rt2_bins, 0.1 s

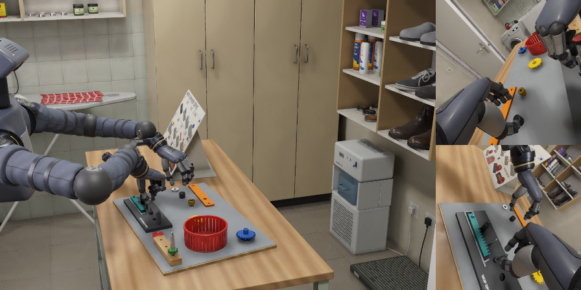R 487 -38 78, 4 4 -100, 64 77 5, 7, tips 15 31 125, 16 62 125, 6 43 74, -10 40 66, -21 39 59. L 597 92 77, 19 -18 -96, -68 68 -26, 45, tips 15 -17 124, 21 -77 126, 4 -77 125, -12 -78 122, -27 -80 109. Base. Camera 399 -1708 828, 18 93 -32, 98 -19 -1

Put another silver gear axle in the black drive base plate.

0 128 128 135 128 128 128 237 128 128 128 128 128 128 128 128 128 128 128 128 128 128 128 128 128 128 128 128 128 135 128 128 128 128 128 128 128 128 128 128 128 128 128 128 128 128 128 128
